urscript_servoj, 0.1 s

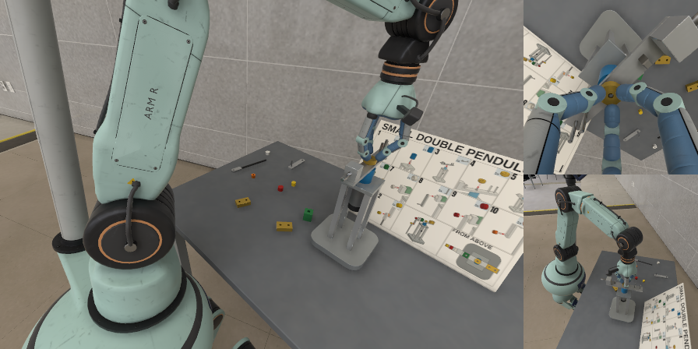R joints 28 5 92 6 73 -131, 396 -193 287, 1 0 -100, -21 98 0, 14, tips 0 -15 147, 14 7 147, -12 9 145. Torso joints 183. Base. Camera -110 -336 529, 61 56 -56, 70 -72 4
servoj([0.4823, 0.0898, 1.6040, 0.0960, 1.2784, -2.2836])
rq_move(229)
set_thumb([0.000, -0.015, 0.147])
set_index([0.014, 0.007, 0.147])
set_middle([-0.012, 0.009, 0.145])
set_torso([0.183])
set_base([0.000, 0.000, 0.0000])

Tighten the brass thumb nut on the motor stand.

servoj([0.4837, 0.0922, 1.6149, 0.0970, 1.2670, -1.8270])
rq_move(228)
set_middle([-0.014, 0.008, 0.146])
set_base([0.000, 0.000, -0.0001])
